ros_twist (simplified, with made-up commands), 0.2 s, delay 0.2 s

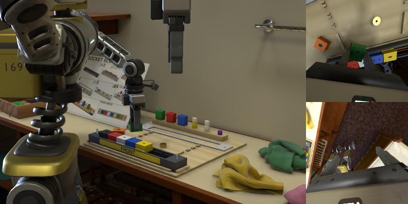R 312 -345 1229, 0 0 -100, 0 -100 0, 110. L 204 416 875, 1 0 -100, 31 -95 0, 38. Base. Camera 273 -1180 1361, 0 97 -24, 100 0 0

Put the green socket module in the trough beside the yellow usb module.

right_twist: {linear: {x: 0.000, y: 0.000, z: 0.000}, angular: {x: 0.00, y: 0.00, z: 0.00}}
right_gripper: {position: 0.110}
left_twist: {linear: {x: 0.073, y: -0.162, z: 0.011}, angular: {x: -0.03, y: -0.01, z: -1.14}}
left_gripper: {position: 0.033}
cmd_vel: {linear: {x: 0.000, y: 0.000}, angular: {z: 0.00}}
